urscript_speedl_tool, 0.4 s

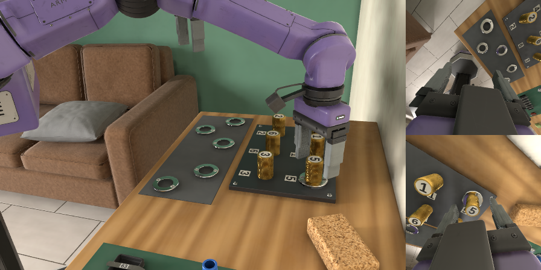R 191 350 577, -1 100 0, 39 0 -92, 72. L -44 174 897, 0 100 0, 39 0 -92, 94. Camera 407, -3 44 90, 100 7 0

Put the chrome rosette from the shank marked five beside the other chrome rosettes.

speedl(in_tool([0.000, 0.001, 0.010, 0.00, 0.00, 0.00]), a=5) # right
rq_move(59) # right
speedl(in_tool([0.000, 0.000, 0.000, 0.00, 0.00, 0.00]), a=5) # left
rq_move(0) # left
